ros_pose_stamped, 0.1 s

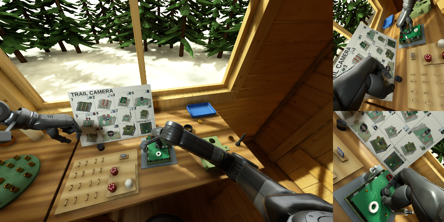R 439 -53 47, 0 0 -100, 96 27 0, 12, tips 15 27 124, 15 64 125, 7 45 62, -11 43 56, -22 42 51. L 456 291 173, 0 0 -100, -50 86 0, 6, tips 14 -31 124, 16 -62 125, 6 -43 74, -10 -40 66, -21 -39 60. Base. Camera 95 -17 565, 74 -17 -65, -22 -98 1
right_pose: {position: {x: 0.4387, y: -0.0525, z: 0.0472}, orientation: {x: -0.605, y: -0.797, z: 0.002, w: 0.000}}
right_gripper: {position: 0.0121}
right_thumb: {thumb_x: 0.0150, thumb_y: 0.0274, thumb_z: 0.1244}
right_index: {index_x: 0.0154, index_y: 0.0639, index_z: 0.1251}
right_middle: {middle_x: 0.0067, middle_y: 0.0451, middle_z: 0.0622}
right_ring: {ring_x: -0.0106, ring_y: 0.0426, ring_z: 0.0558}
right_little: {little_x: -0.0219, little_y: 0.0417, little_z: 0.0509}
left_pose: {position: {x: 0.4557, y: 0.2906, z: 0.1725}, orientation: {x: -0.261, y: 0.965, z: -0.001, w: 0.001}}
left_gripper: {position: 0.0065}
left_thumb: {thumb_x: 0.0145, thumb_y: -0.0313, thumb_z: 0.1238}
left_index: {index_x: 0.0158, index_y: -0.0623, index_z: 0.1255}
left_middle: {middle_x: 0.0061, middle_y: -0.0432, middle_z: 0.0742}
left_ring: {ring_x: -0.0101, ring_y: -0.0404, ring_z: 0.0660}
left_little: {little_x: -0.0210, little_y: -0.0389, little_z: 0.0596}
base: {forward: 0.0000, left: 0.0000, turn_left: 0.000}

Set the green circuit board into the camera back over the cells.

right_pose: {position: {x: 0.4390, y: -0.0526, z: 0.0418}, orientation: {x: -0.604, y: -0.797, z: 0.001, w: 0.000}}
right_gripper: {position: 0.0000}
right_thumb: {thumb_x: 0.0164, thumb_y: 0.0453, thumb_z: 0.1195}
right_index: {index_x: 0.0174, index_y: 0.0477, index_z: 0.1203}
right_middle: {middle_x: 0.0067, middle_y: 0.0452, middle_z: 0.0621}
right_ring: {ring_x: -0.0103, ring_y: 0.0425, ring_z: 0.0558}
right_little: {little_x: -0.0213, little_y: 0.0412, little_z: 0.0512}
left_pose: {position: {x: 0.4559, y: 0.2908, z: 0.1724}, orientation: {x: -0.261, y: 0.965, z: -0.001, w: 0.001}}
left_gripper: {position: 0.0067}
left_thumb: {thumb_x: 0.0146, thumb_y: -0.0311, thumb_z: 0.1239}
left_index: {index_x: 0.0157, index_y: -0.0619, index_z: 0.1254}
left_middle: {middle_x: 0.0058, middle_y: -0.0433, middle_z: 0.0736}
left_ring: {ring_x: -0.0101, ring_y: -0.0404, ring_z: 0.0652}
left_little: {little_x: -0.0207, little_y: -0.0390, little_z: 0.0597}
base: {forward: 0.0001, left: -0.0001, turn_left: 0.000}
